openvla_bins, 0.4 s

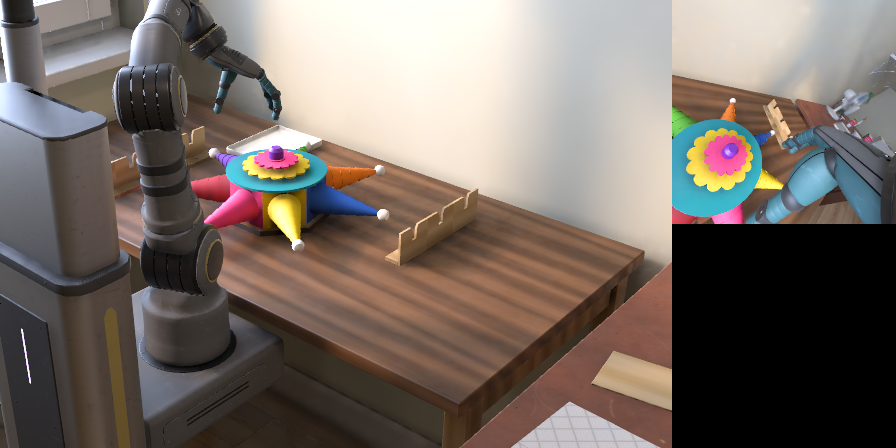R -148 -189 1711, 1 88 48, 98 8 -17, 81, tips 12 -10 103, 20 87 105, 5 90 105. Base. Camera 844, 1 -89 -46

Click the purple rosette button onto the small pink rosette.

done
